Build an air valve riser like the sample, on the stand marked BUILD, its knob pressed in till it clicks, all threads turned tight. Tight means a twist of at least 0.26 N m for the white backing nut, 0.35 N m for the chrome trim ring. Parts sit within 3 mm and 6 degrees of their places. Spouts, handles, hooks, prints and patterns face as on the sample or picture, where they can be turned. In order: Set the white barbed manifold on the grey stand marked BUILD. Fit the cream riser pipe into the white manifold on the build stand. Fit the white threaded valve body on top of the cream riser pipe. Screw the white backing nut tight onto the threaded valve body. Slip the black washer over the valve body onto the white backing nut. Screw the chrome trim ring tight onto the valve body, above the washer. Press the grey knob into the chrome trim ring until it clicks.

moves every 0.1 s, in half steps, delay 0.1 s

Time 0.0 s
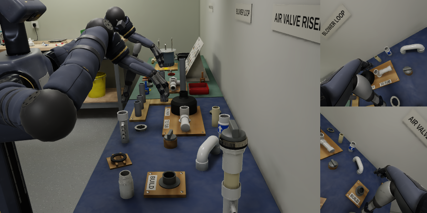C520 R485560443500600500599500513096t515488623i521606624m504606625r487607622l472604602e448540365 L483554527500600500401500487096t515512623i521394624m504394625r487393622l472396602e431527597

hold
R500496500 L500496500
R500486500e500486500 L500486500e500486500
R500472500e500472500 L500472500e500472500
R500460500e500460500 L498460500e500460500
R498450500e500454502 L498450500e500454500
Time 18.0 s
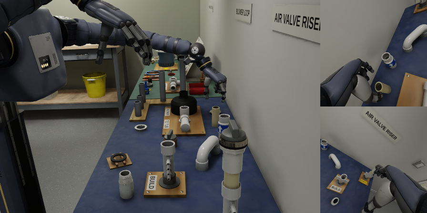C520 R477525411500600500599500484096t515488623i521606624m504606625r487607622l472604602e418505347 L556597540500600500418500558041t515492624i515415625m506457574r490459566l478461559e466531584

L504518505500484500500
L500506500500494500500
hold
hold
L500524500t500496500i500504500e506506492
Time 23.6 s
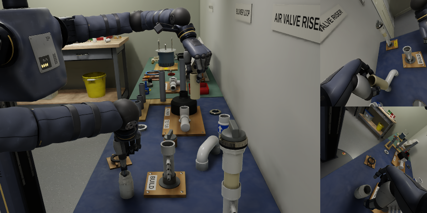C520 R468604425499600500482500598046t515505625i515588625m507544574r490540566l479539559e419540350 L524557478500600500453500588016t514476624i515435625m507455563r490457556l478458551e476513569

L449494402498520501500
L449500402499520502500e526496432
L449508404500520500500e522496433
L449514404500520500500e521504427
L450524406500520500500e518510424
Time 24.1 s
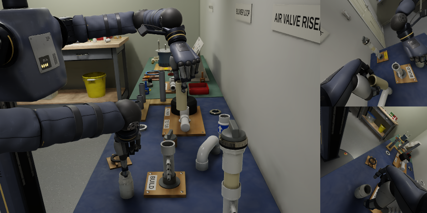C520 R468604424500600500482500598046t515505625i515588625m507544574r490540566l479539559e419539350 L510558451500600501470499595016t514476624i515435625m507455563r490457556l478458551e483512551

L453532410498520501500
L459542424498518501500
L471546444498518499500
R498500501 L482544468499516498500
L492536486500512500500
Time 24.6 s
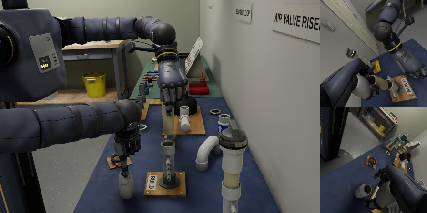C520 R468604424500600500482500598046t515505625i515588625m507544574r490540566l479539559e419540350 L501569433500600500487500599016t514476624i515435625m507455563r490457556l478458551e485519535

L497520497
L498506499
L500500500500502500500
R500500500 L500500500
hold
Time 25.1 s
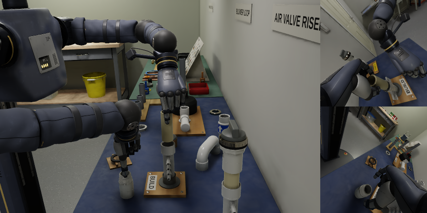C520 R468604424500600500482500598046t515505625i515588625m507544574r490540566l479539559e419540350 L500571432500600500491500600016t514476624i515435625m507455563r490457556l478458551e485521534

R500502500t500501500i500498500
R500520500t500504500i500495500 L500504500
R500544500 L500512500
R500550500i500495500e504514507 L500516500
R500540500t500503500i500495500 L501514502
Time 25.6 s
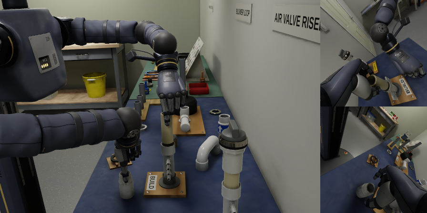C520 R468610424499600500482500598040t515509625i515584625m507544574r490540566l479539559e419542351 L500573432500600500490500600016t514476624i515435625m507455563r490457556l478458551e485522534

R501524502499500498500t500503500i500495500 L501516502
R501512502t500503500i500495500 L499522502
R500504500t500503500i500495500 L498526501e499508498
Rt500503500i500495500 L498532501t503485497e499508498
Rt500504500i500495500 L501538502
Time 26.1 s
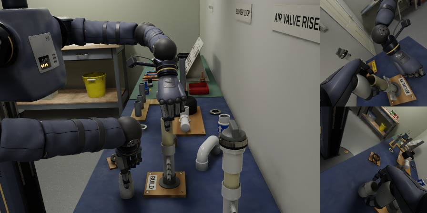C520 R468615425500600500482500598032t515513625i515576625m507544574r490540566l479539559e420544352 L500577432500600500490500600016t514476624i515435625m507455563r490457556l478458551e485524534

Rt500504500i500495500 L501540502
Rt500505500i500495500 L501540502
Rt500505500i500495500 L501540502
Rt500505500i500495500 L499544502
Rt500501500i500497500 L499548502
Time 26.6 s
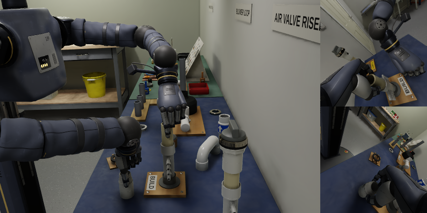C520 R468615425500600500482500598023t515518625i515569626m507544574r490540566l479539559e420544352 L500583432501600499490501600017t516477624i515436625m507455562r490457556l478458551e484527534

Rt500505499i500495499 L501546504
Rt500511498i501490497m500500497r500501498l500500498
Rt501516497i502486496r500500497l500500497
Rm500500497
Rt501516497i502485496m500500497r500500497l501500497
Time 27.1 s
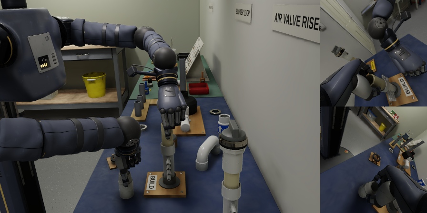C520 R467615425500600500482500598021t515520624i515568625m507544571r490540563l479539557e420544352 L501583432501600498490502600018t516479624i515437624m507455561r490457556l478458551e484528534

Rm500500497r500500497
Rm500500497l501501498
Rm500500497r500500497l500500498
R505502496
R509504495m500500497r500501497l500500498
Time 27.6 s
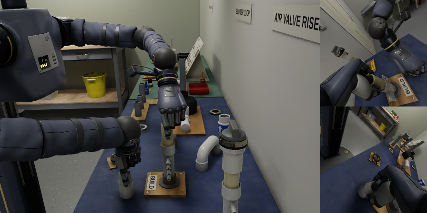C520 R467615425501600500482500598021t515520624i515567625m507544566r490540559l479539554e420544352 L501583432501600498490502600018t516479624i515437624m507455561r490457556l478458551e484528534

hold
Rm500500497l500501499
hold
Rm500501498r499501499l500501499
R504502499 L500542506t500487498i501509498m500500502
R504494499 L500536506t500496499i500503499m500500501
R505478496r500501499l500501499 L500528506t500501500i500499500
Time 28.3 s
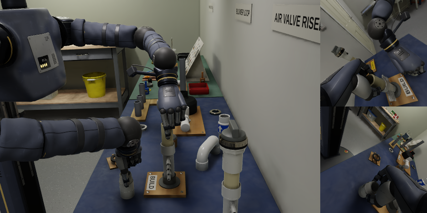C520 R468615424500600500482500598021t515520624i515567625m507545562r490541557l479541552e420544352 L500583432501600498490502600018t516479624i515437624m507455561r490457556l478458551e484528534

R505448496500504500500 L500520506t500502500i500498500m500500501
R505420496501510502500 L500512506t500503500i500496500
R507402494501516502500 L500504506t500503500i500496500
R507398490500522500500e482454480 L499496504t500511500i500485501m500502507r500502504l500502504
R510398485500524500500e479448479 L499488502t500518500i500477501m500501508r500501504l500501503
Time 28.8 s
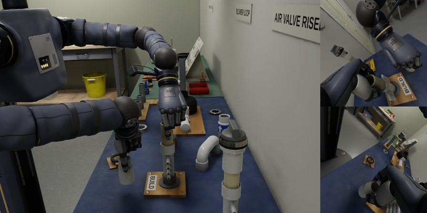C520 R469599423500600500488500599021t515520624i515567625m507545562r490542556l478542551e417537348 L501583432500600500490500600024t516483624i515433624m507454560r490457556l478458551e484527534

R513398482500524500500 L498480501t500519500i500475501m499502510r500502507l501502506
R515400479500522500500 L500468500t500511500i500483500m499501510l501500503
R518402476501522502500 L500458500m500501506r500500504l500500503
R523402472501522502500 L500450500r500500502l500500502e502468501
R525404472500522500500 L499448504t499500500r500500502
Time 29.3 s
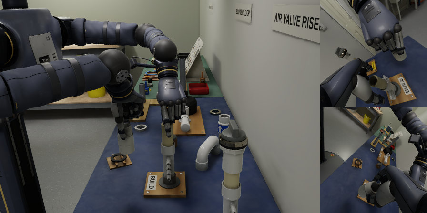C520 R473569417500600500512500599021t515520624i515567625m507545562r490542556l478542551e412524344 L500575433500600500490500600057t516503625i515405625m506457574r490459564l478460557e485522535

R529406471500524500500 L492460529500506500500
R535408471500524500500 L482478559500516500500r500500502l501500501
R541408476500524500500 L479496585500526500500
R546412480500522500500e526466509 L474508597500534500500e494512545
R557418490498522501500e540464517 L473516600501536502500l500501501e479520585
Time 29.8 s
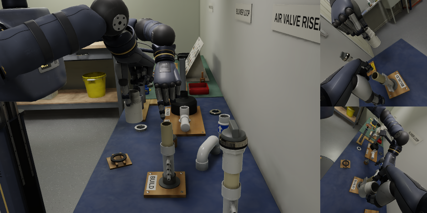C520 R483543410500600501534499594021t515520624i515567625m507545562r490542556l478542551e415516345 L497568446500600500504500600057t515503625i515404625m507457574r490459566l479460559e483521550

R564432506498524501500e553468526 L473520600498536501500e474524583
R563468538500524500500e556480529 L473526600501538502500e471522579
R555506567500522500500e558490533 L473526600501538502500
R539542578499522498500e543504525 L472530598501538502500
R524564576499524498500 L474530597500538500500
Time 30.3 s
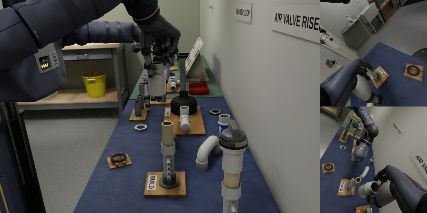C520 R498534418499600500553500585021t515520624i515567625m507545562r490542556l478542551e429511352 L489574473500600500538500593057t515503625i515404625m507457574r490459566l478461560e475527570

R510576564499524498500 L473534595500538500500
R504582551500522500500 L473536593502538501500
R501574533502522499500 L475536593502536501500
R501562518501522498500t499515497r500501500 L475538593501536502500
R500544506499518498500 L473542593501536502500
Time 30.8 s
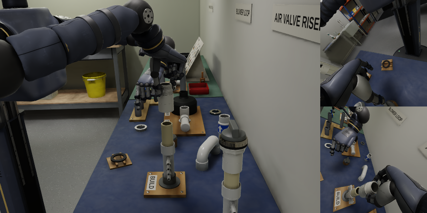C520 R501553432500600500570500571021t515520624i515567625m507545562r490542556l478542551e433517355 L482583499500600500567500574057t515503625i515404625m507457574r490459566l478461560e464531585

R497528503500512500500 L474544591502538499500e467500537
R498512501500508500500e497496497 L476548588502538499500
Re498494499 L477552586500536500500
L476556584500536500500
Rt502515497 L478560581502536499500
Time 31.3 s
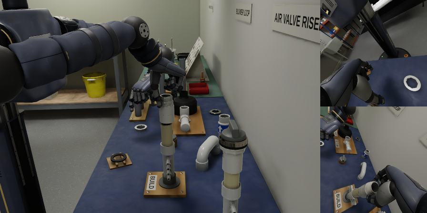C520 R501559433500600500576500565021t514520624i515568625m507545562r490543556l478542551e433518355 L476595520500600499587500550057t515503625i515404625m507457574r490459566l478461560e457532593

L479566573502538501500
L482570561501538502500
L488568545500536500500e502512493
L492560529502534499500
L496544514502530499500
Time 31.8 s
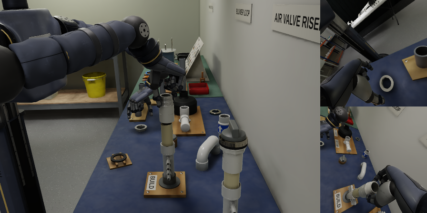C520 R501559433500600500576500565021t515520624i515568625m507545562r490543556l478542551e433517355 L471614539500600500599500515057t515503625i515404625m507457574r490459566l478461560e453536595

L497530505500522500500
L501516502
hold
hold
hold
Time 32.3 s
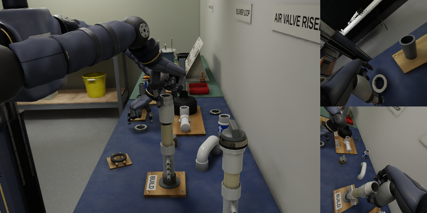C520 R501559433500600500576500565021t515520624i515568625m507545562r490543556l478542551e433518355 L471620541500600500600500502057t515503625i515404625m507457574r490459566l478461560e454538593

hold
L499498498500502500500
R496498501
L500500500
hold
hold
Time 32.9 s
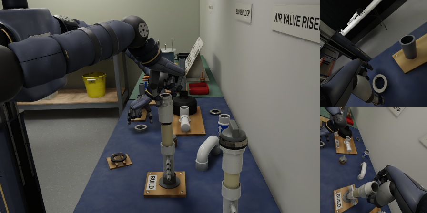C520 R501559433500600500576500565021t515520624i515568625m507545562r490543556l478542551e433517354 L471620540500600500600500501057t515503625i515404625m507457574r490459566l478461560e454538593

hold
Li501499500m499500502
Lt500503500i503495500m499497518
Lt500507499i506492499m498481539
Lt500508499i507492499m500448547
Lt500506499i506495499m501445533
Lm502459512
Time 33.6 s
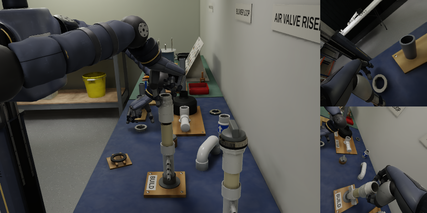C520 R501559433500600500576500565021t515520624i515568625m507545562r490543556l478542551e433517354 L471620540500600500600500501091t515511623i523394624m505414625r490459566l478461560e454538593

Lm501479500
hold
Lt500501500
hold
R500500500500498500500 Lt500494501i500502500m500502500
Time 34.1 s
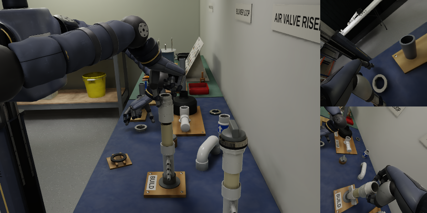C520 R501559433500600500576500565021t515520624i515568625m507545562r490543556l478542551e433517354 L471620540500600500600500501096t515512623i524396625m506394625r490459566l478461560e454538593

R498500501500480500500 L500516500t500487501i500511500m500511500
R498500501500456500500 L500536500t500486501i500511500m500512500
R500500500500444500500 L500536500t501489501m500512500
R501500502502442499500 L500522500499500498500i500509499m500512500
R499502502502440499500 L502510499t500497498i500512500m500512500
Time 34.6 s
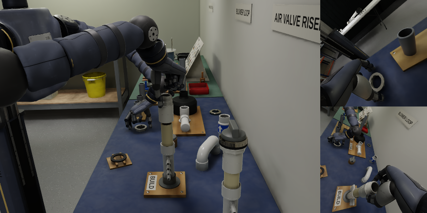C520 R500559433500600500547500588021t515520624i515568625m507545562r490543556l478542551e435520356 L471626540500600500600500501072t515496625i524410625m506409625r490459566l478461560e455541591

R496502501500440500500 Lt500492499i500512500m500512500
R498502501500442500500 Lt500490500i500505500m500511500
R501504502500442500500 Lt500489500i500505500m500505500
R501508502500460500500 Lt500496500m500504500
R500512500 Lt499500500i500501500m500501500
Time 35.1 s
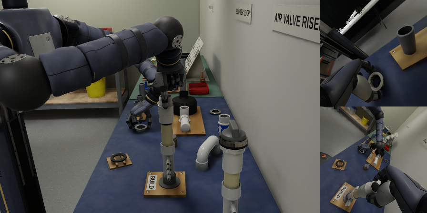C520 R500560433500600501499499600021t515520624i515568625m507545562r490543556l478542551e442524363 L471626540500600500600500501051t515487625i524421625m506421625r490459566l478461560e455541591

R499516498 Lt500495499i500503499m500505499r500500498l501499498
R498522499e498506499 Lt501488499i499505500m500506499r500500497
R498526501e498506499 Lt501486498i499506499m500507498l501500497
R500534500e498510499 Lt501485498i499508499m500508498r500500497l501500497
R501540498498500501500e498516501 L500502500i500509499m500508499r500500497
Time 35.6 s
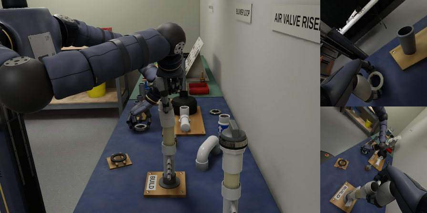C520 R500563434501600501498499600021t515520624i515567625m507545562r490543556l478542551e442525362 L470626540501600500600499501047t515485624i523423625m506424625r490459563l479461557e455541591

R503546495e498516501 Lr500500497l500500498
R505552494t500511498i501491498m500500501l500500501 Lr500500497l500500498
R504554493t500509499i501494499m500499503r500499501l501500502 Lt501486498i499508499l500500498
R505560494i501493499m500499504r500499503l501499503 Lr500499497l500499498
R503550497
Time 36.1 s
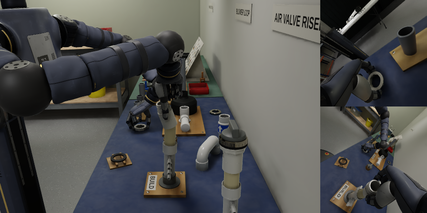C520 R500568434501600501498499600026t517515624i515567625m507545561r490542557l479541552e441527362 L470626540501600500600499501046t515486624i524423625m506425625r490460559l479460553e455541591

R501552498t499515498i501491498
R503540497t499516498i501489498m500500502 Lr500499498l500499498
R501530498t499516498i501488497r500500499l500500499
R501528496t500518497i502487497r500501498
Rt500519497i502486497m499500500l500501498 Lt501487498i499507499r499499499l500499499
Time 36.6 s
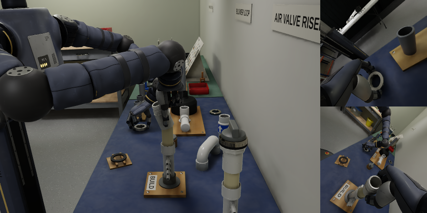C520 R500573434501600501498499600025t516516624i515567625m507545564r490542558l478541553e441529363 L470626541501600500600499501046t515486624i524423625m506425625r490458556l478459551e455541591

hold
hold
Rm501500499r499500499
Lt501487499m500506498
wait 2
L506502498t501486499
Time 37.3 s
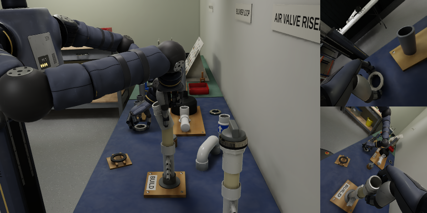C520 R500573434501600501498499600025t517516624i516567625m507545563r489543557l478542552e441530363 L470626541501600500600499501047t515486624i524424625m506425625r490457556l478458550e455541591

hold
hold
hold
R501512498
R500500500
R502492501498500507500
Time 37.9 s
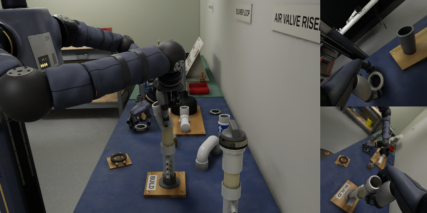C520 R500572434500600501498499600025t516517624i516567625m507545563r489543557l478542552e441529363 L471626540501600500600499501047t515486624i524424625m506425625r490457556l478458550e455541591

R507484502496500516500
R509480504495500524500
R509482504492500531500 L500502500
R509490504491500534500
R509494504491500532500e539486549
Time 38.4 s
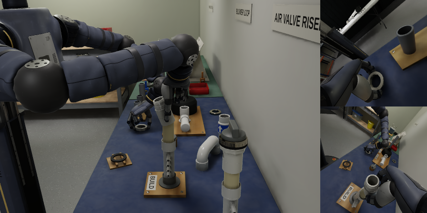C520 R501569434480598496497503600024t515518624i515569626m507545562r489543557l478542552e450527372 L471626540501600500600499501047t516486624i524423625m506425625r490457556l478458550e455541591

R505498503493500519500e523484529
hold
hold
hold
Rt503516497r500501499l500500499
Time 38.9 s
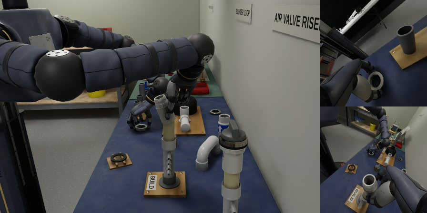C520 R501568434469595493497506600024t514518624i515569626m507545562r489543557l478542552e452525375 L471626540501600500600499501047t516486624i524424625m506425625r490457556l478458550e455541591

hold
R497502497
R492506494
R493514496
R495520497
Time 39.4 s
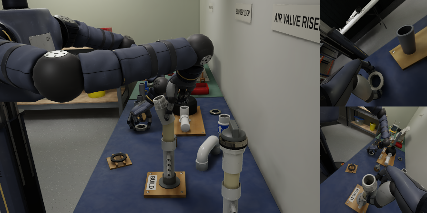C520 R500569434469595493497506600024t515518624i515569626m507545562r490543556l478542551e452526374 L471626540500600500600500501047t516486624i524424625m506425625r490457556l478458550e455541591

R498520499499500502500
R499518498
R500510500 Lt499486498m500505499
hold
hold
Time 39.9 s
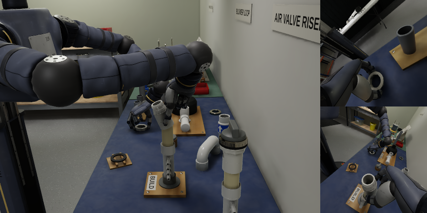C520 R500572434469595493497506600024t516518625i515568626m507545562r490543556l478542551e451527374 L471626540501600500600499501047t516486624i524424625m506425625r490457556l478458550e455541591

R499506498t501513498i501488497
R498502499500500500500t500504499i500496499
R498500499t500499500i500501500
R498498499500504500500t500498500i500502500
R498492499504512499500t500497500i500503500
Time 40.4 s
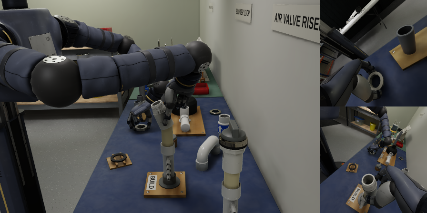C520 R499572434469595493497506600026t516516624i515570626m507545562r490543556l478542551e451527373 L471627540500600500600500501047t515486624i524424625m506425625r490457556l478458550e455541591

R495484497508520498500t500496500i500504500 Lt502486498m500506499
R490476495512534492500t500491500i501513500m500499505r500498503l501499504
R487470491516548485500t499495500i500511500m500498507r501496505l500499503
R485470490516560477500t499498500m499499508r500499505l501498506
R485476492514566471500m499500506r500499503l500499503e404490422
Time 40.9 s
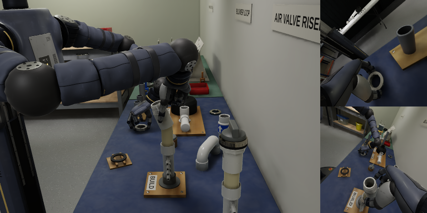C520 R498567433478597511528495596039t515509625i515582626m507544568r490540559l478541554e437528358 L471627540500600500600500501047t515486624i524423625m506425625r490457556l478458550e455541591

R487484498510564470500m500500505r500500502l500500503
R490492501504560472500t500501500m500500503r500500502l500500502
R492496502501558475500r500500502
R493498504500554477500r500500502l501500502
R493500504496552480500r500500502
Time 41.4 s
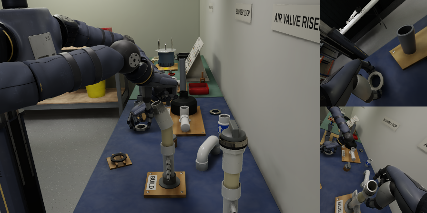C520 R496564432510598519569479569038t515510625i515583626m506544574r490541563l478540558e421524348 L471627540500600500600500501047t515486624i524424625m506425625r490457556l478458550e455541591

R497500503495554483500r500500502l501500501
R501500504496558485500r500500502
R501500504496556487500
R502498501497538490500
R502498499499516496500
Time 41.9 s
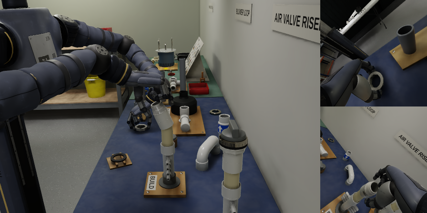C520 R496564433533594504591468527038t515510625i515583626m506544574r490540566l479540559e425531351 L471627540500600500600500501047t515486624i524424625m506425625r490457556l478458550e455541591

hold
hold
R500500500498500499500t500503500i500497500
R499498502496500495500t500504500i500495500
Rt500504500
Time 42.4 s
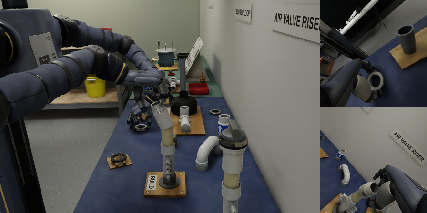C520 R496563432534594502591466523038t515510625i515583626m506544574r490540566l479540559e425531351 L471627540500600500600500501047t515486624i524424625m506425625r490457556l478458550e455541591

R498500501t500504500i500495500
Rt500504500i500495500
Rt500504500i500494500
Rt500504500i500494500
Rt500504500i500494500
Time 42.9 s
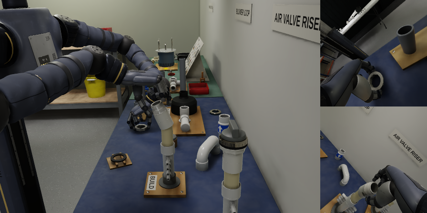C520 R495563433536593501591465524027t515517625i515574626m506544574r490540566l479540559e425532351 L471627540500600500600500501047t515486624i524424625m506425625r490457556l478458550e455541591

R502500499501500502500t500504500i500494500
R502500499499500504500t500505500i500494500
R506498500499500511500t500505499i500494499
R513498502499500517500t501516496i502484495m500500498r500500498l500500498
R518498503498500523500t502526493i504475491m500500497r500500497
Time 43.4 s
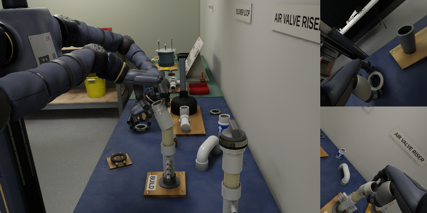C520 R496563432532595501592469524022t515520625i515569626m506544574r490540566l479540559e426531352 L471627540500600500600500501046t515486624i524424625m506425625r490457556l478458550e455541591

R519496501500500527500t502530491i504473490m500500497l500500497
R519496501498500530500t502531491i504473490m500500497r500500497
R519498501498500530500m500500497r500500497l501501498e533474520
R515500502499500525500m500500497l501501498
R513502500500500521500m500500497r500500497l501501498
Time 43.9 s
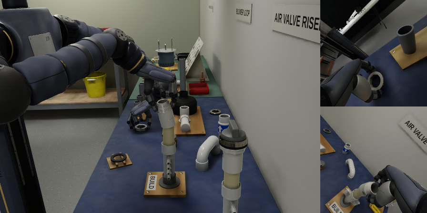C520 R500562433506600500597494524020t515520624i515567625m506544569r490540561l479540556e435524357 L471627540500600500600500501046t515486624i524424625m506425625r490457556l478458550e455541591

R506502500500500513500
Rm500500497r500501497l500500498
hold
Rm500500497r500501498l500500498
R500502500499500502500
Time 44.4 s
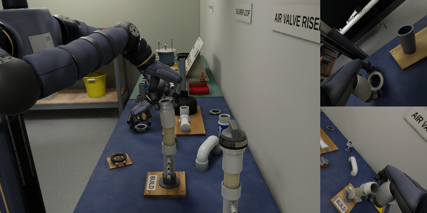C520 R501562433499600500597501524020t515520625i515567625m506544565r490541558l479541553e437524358 L471627540500600500600500501046t515486624i524424625m506425625r490457556l478458550e455541591

R502502501497498511500
R504504501495494520500m500501499r499501499l500501499
R505504503495492524500
R503502503494494523500
R502502501496496514500
